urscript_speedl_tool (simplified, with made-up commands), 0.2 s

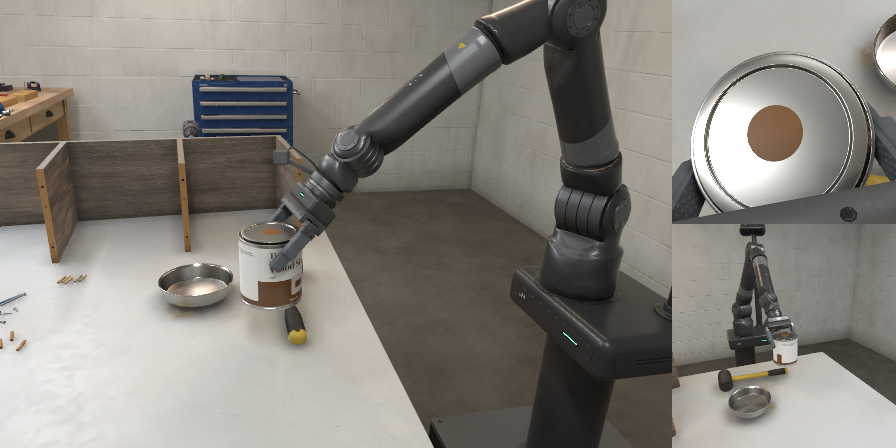R -102 358 832, -65 72 -25, -35 0 94, 104. Camera 535, 1 35 94, 100 -3 0

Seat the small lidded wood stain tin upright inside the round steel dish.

speedl(in_tool([0.091, 0.215, 0.081, -0.24, -0.03, 0.27]), a=5)
rq_move(51)
